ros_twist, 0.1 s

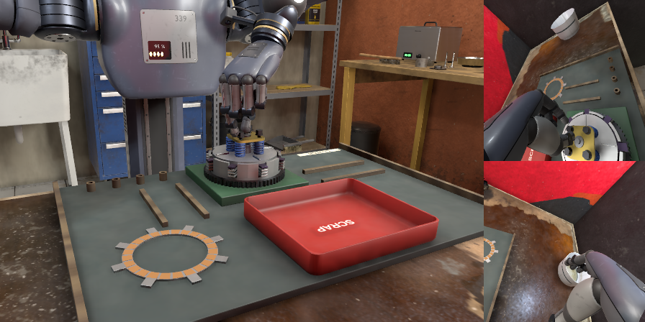R 461 -346 297, 0 0 -100, 92 -39 0, 96, tips 15 -12 123, 21 106 124, 4 106 125, -13 107 122, -28 104 102. L 466 24 115, 0 0 -100, -54 84 0, 5, tips 15 -32 124, 16 -62 125, 6 -42 73, -10 -41 64, -21 -39 57. Camera 1061 -232 268, -87 38 -31, 40 92 2

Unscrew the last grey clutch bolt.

right_twist: {linear: {x: 0.000, y: 0.000, z: 0.000}, angular: {x: 0.00, y: 0.00, z: 0.00}}
right_gripper: {position: 0.096}
right_thumb: {thumb_x: 0.000, thumb_y: 0.000, thumb_z: 0.000}
right_index: {index_x: 0.000, index_y: 0.000, index_z: 0.000}
right_middle: {middle_x: 0.000, middle_y: 0.000, middle_z: 0.000}
right_ring: {ring_x: 0.000, ring_y: 0.000, ring_z: 0.000}
right_little: {little_x: 0.000, little_y: 0.000, little_z: 0.000}
left_twist: {linear: {x: 0.000, y: 0.000, z: 0.000}, angular: {x: 0.01, y: 0.00, z: -1.13}}
left_gripper: {position: 0.005}
left_thumb: {thumb_x: 0.000, thumb_y: 0.000, thumb_z: 0.000}
left_index: {index_x: 0.000, index_y: 0.000, index_z: 0.000}
left_middle: {middle_x: 0.000, middle_y: 0.000, middle_z: 0.000}
left_ring: {ring_x: 0.000, ring_y: 0.000, ring_z: 0.009}
left_little: {little_x: -0.007, little_y: 0.001, little_z: 0.013}
